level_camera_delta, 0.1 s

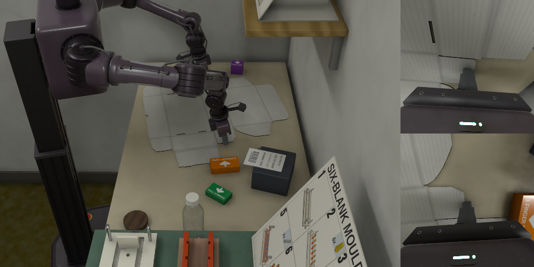R 77 1158 1359, 18 98 2, 18 -1 -98, 0. L 0 1157 1792, 18 98 3, -18 1 98, 0. Base. Camera 1174, -1 64 77, 100 2 0

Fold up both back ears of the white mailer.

R501508491497500500500 L498507501500500501500 B500500500
